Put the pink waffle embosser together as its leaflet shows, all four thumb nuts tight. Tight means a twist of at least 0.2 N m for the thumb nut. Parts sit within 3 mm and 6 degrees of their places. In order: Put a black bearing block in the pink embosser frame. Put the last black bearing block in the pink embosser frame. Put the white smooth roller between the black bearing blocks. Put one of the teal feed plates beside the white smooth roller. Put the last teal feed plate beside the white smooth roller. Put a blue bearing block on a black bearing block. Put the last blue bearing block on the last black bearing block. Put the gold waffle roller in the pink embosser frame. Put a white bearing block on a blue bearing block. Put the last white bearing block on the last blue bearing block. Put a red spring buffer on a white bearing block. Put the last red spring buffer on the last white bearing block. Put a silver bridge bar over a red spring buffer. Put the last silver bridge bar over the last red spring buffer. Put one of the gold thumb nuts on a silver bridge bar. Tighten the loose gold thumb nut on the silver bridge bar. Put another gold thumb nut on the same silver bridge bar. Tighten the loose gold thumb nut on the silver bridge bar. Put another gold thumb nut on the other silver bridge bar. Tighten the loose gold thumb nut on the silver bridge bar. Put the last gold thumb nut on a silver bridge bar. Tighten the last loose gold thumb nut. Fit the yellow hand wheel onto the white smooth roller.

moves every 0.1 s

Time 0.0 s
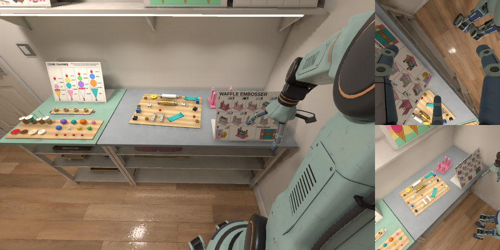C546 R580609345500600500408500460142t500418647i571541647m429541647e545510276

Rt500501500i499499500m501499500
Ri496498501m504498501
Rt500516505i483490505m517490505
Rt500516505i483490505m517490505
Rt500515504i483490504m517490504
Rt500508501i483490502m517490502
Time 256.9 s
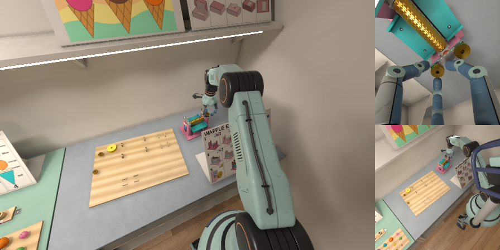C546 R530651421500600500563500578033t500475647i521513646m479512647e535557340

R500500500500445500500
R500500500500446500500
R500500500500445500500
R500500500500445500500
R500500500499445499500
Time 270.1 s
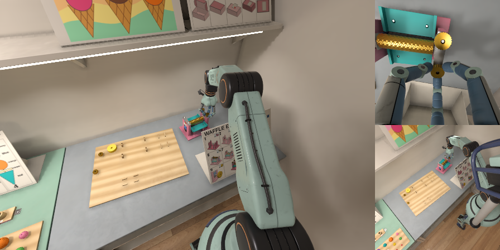C546 R530652421500600500600500502021t500482646i516509646m484509646e535558341

R500499500501553500500
R500500500500553500500
R500500500500553500500t500507497i490495495m511494495
R500499500500552500500
R500499500500553500500t500506497i490496496m510494495
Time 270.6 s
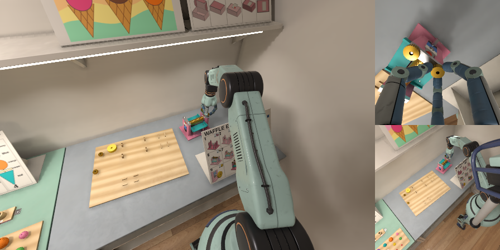C546 R530652421500600500557500418021t500482646i517509646m484510646e535557340

R500500500500542500500i490496496
R500500500500520500500m509494495
hold
hold
R500499500t500505498i492497496m508495496
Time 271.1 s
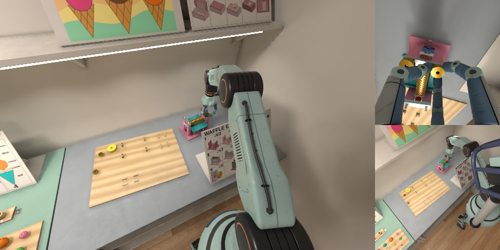C546 R530652421500600500522500402021t500482646i517510646m484509646e535558341

R500498500500498500500t500502499i497499499m503498499
R500498500500492500500t500499500i501501500m499501500
R500498500500483500500t500497500i503502500m497502500
R500498500500467500500t500496500i504502500m497502500
R500500499500453500500
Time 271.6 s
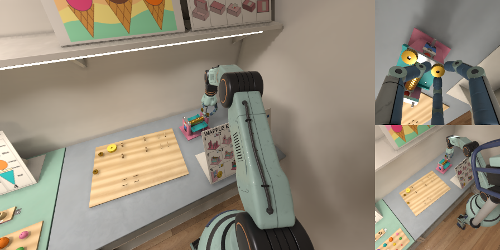C546 R530651421500600500556500417028t500478646i520512646m481511647e535557340

R500501499500447500500t500497500m497502500
R500500500500445500500
R500500500500445500500m498501500
R500500500500445500500
R500500500500445500500t500499501
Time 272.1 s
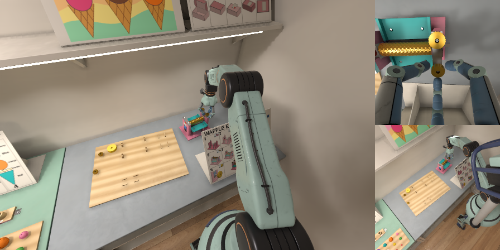C546 R530651420500600500600500506033t500476646i521512647m479513647e535557340

R500500500500444500500
R500500500500445500500
R500500500500445500500
R500500500500446500500
R500500501500445500500
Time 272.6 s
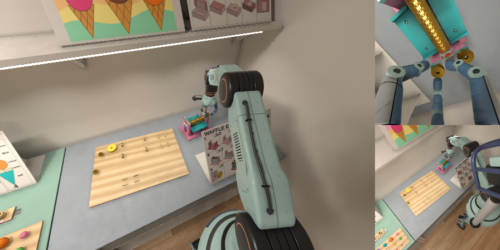C546 R530652420500600500546500589033t500475647i521512647m479513647e535557340

R500500501499444500500
R500500500499445499500
R500501500500446500500
R500501500500445500500
R501500500500445500500
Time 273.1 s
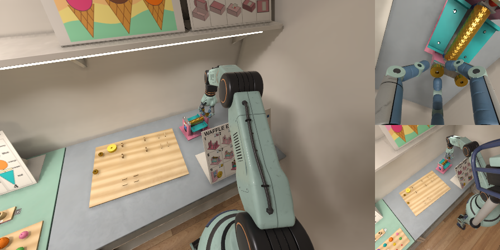C546 R530652421500600500456500590033t500475647i521512647m479513647e535557340

R500500500500445500500
R500500500500445500500
R500500499500444500500
R500500500500445500500
R500500500500445499500
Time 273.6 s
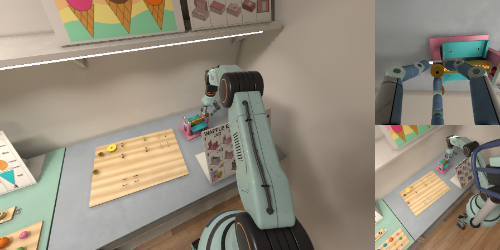C546 R530652421500600500400500497033t500475647i521512647m479513647e535557340

R500501500500444499500
R499500500500445500500
R500500500500446500500
R500500500500445500500
R500500500500445500500
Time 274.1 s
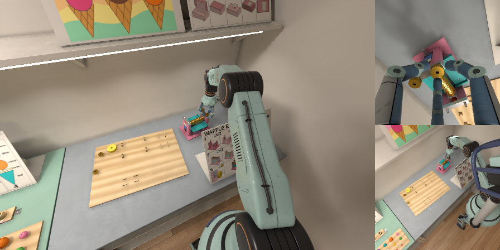C546 R530652421500600500452500412033t500475647i521512647m479513647e535557340

R500500500500449500500
R500500500500468500500
R500500500500489500500
hold
hold
Rt500506500i496497500m504497500
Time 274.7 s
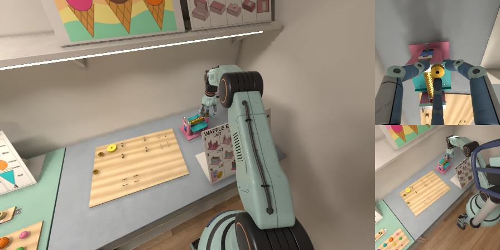C546 R530652421500600500489500401033t500475647i521512647m479513647e535557340

hold
Rt500506500i496497500m504497500
Rt500503499i497498499m504498499
Rt500507497i492496496m508496496
Rt500506497i493496497m506497497
R500500500500503500500t500504498i495497498m504498498
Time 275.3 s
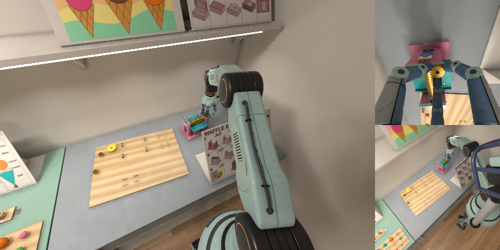C546 R530652421500600500488500401022t500481647i517510646m484509646e535557340

R500500500500522500500t500504498i494497498m504498498
R500500500500542500500t500505498i493496497m505497498
R500500500500551500500t500506497i492496496m506496497
R500500499500552500500t500507497i490496495m507495496
R500500499500552500500t500508497i489495495m508494496
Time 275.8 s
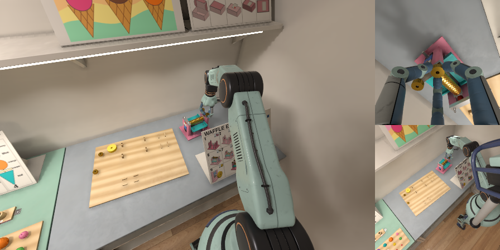C546 R530652421500600500426500433021t500481646i517509646m484509646e535557340

R500499500500552500500t500509496i488495495m510494495
R500499500500553500500t500510495i488494494m511494494
R500500500500552500500
R500500500500552500500t500509496m511494495
R499499500500553500500t500509496
